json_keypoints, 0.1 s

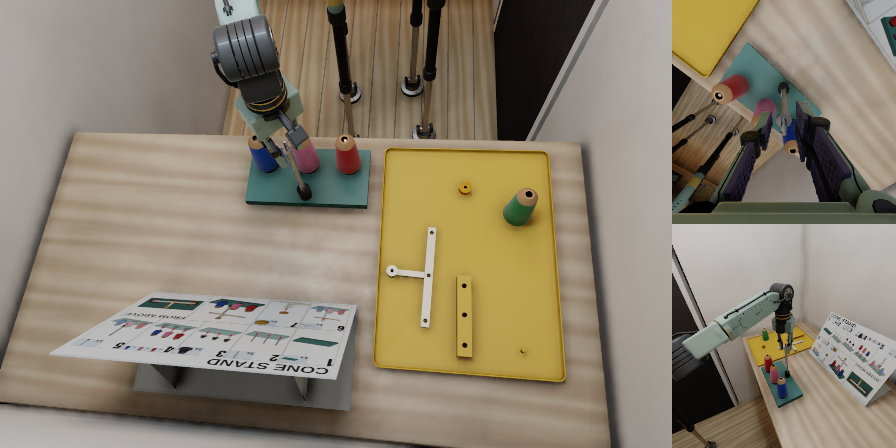R 726 -245 220, 0 -1 -100, 54 -84 0, 28. Base. Camera 1160 -117 938, -36 -7 -93, 8 99 -11
{"arm": {"points": [726.3, -244.7, 340.4, 713.1, -225.3, 220.4, 738.5, -265.5, 220.5]}, "base": [0.0, 0.0, 0.000]}

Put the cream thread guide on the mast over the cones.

{"arm": {"points": [727.3, -244.2, 340.4, 712.8, -223.1, 220.4, 740.6, -266.7, 220.5]}}
